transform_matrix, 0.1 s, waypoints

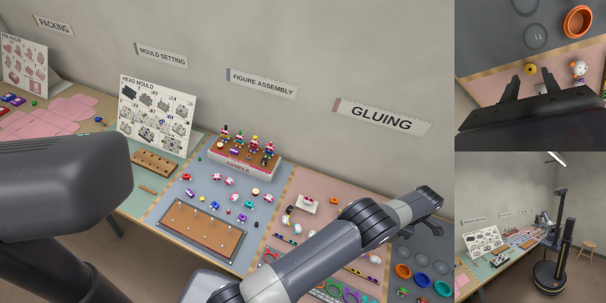R 583 -379 848, -1 0 -100, -100 0 1, 47. Base. Camera -54 -40 1736, 60 31 -74, 46 -89 0
matrix: -0.005 -1.000 -0.005 0.583 -1.000 0.005 -0.003 -0.379 0.003 0.005 -1.000 0.848; gripper: 0.047
base: 0.000 0.000 0.000

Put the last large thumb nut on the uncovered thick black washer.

matrix: 0.039 -0.999 -0.006 0.583 -0.999 -0.039 -0.003 -0.379 0.003 0.006 -1.000 0.842
base: 0.000 -0.001 0.000
